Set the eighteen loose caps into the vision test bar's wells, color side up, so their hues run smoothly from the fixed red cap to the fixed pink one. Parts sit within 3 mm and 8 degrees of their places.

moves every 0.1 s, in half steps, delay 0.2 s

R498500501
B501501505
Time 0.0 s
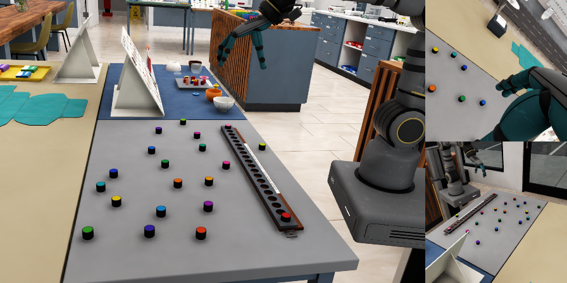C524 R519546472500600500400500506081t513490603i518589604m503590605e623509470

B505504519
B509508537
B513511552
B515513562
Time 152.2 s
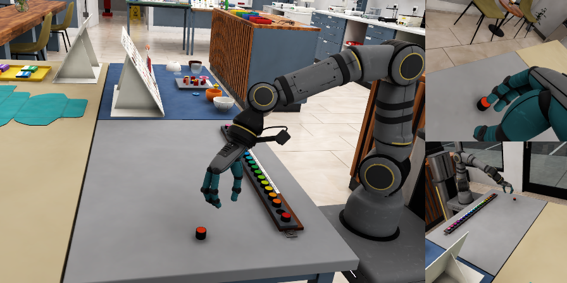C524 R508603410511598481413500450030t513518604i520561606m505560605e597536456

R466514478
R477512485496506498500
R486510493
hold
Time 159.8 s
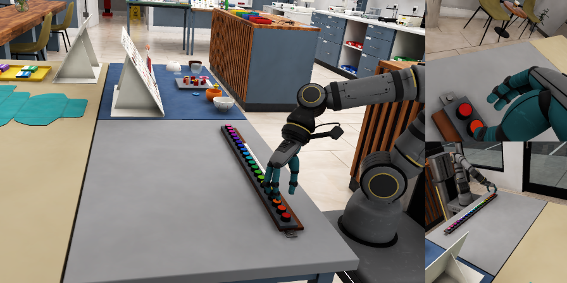C524 R545601427514597479416500445039t512514605i520565606m505565606e635545442

R498438501
R498456501
R497472500
R497484500
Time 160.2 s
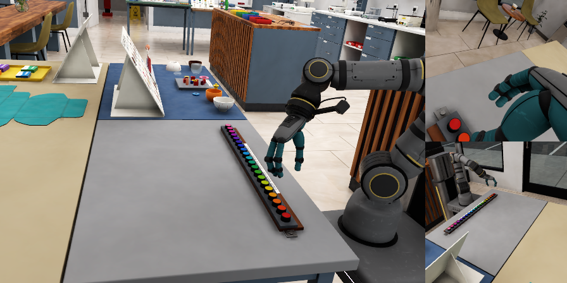C524 R545589427514597479416500445044t512511605i520568606m505568606e636545444

R497492500
hold
hold
hold
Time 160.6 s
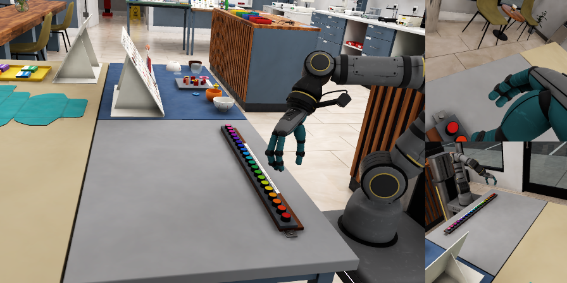C524 R545587427514597479416500445044t512511605i520568606m505568606e636545444

hold
hold
hold
hold
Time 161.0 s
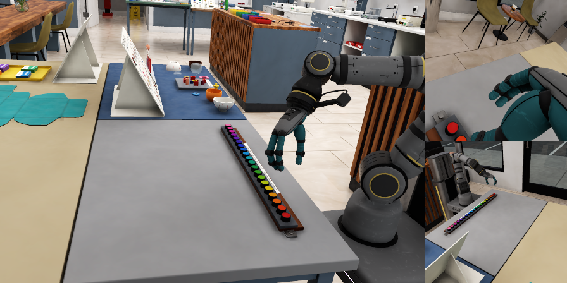C524 R545587427514597479416500445044t512511605i520568606m505568606e636545444

hold
hold
hold
hold
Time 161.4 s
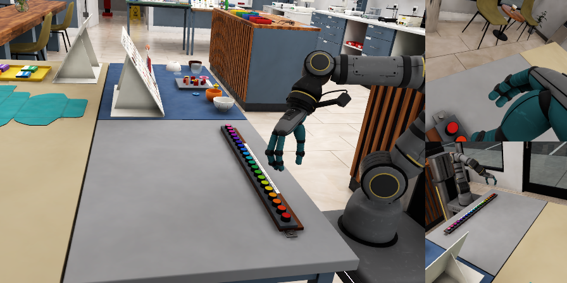C524 R545587427514597479416500445044t512511605i520568606m505568606e636545444

done
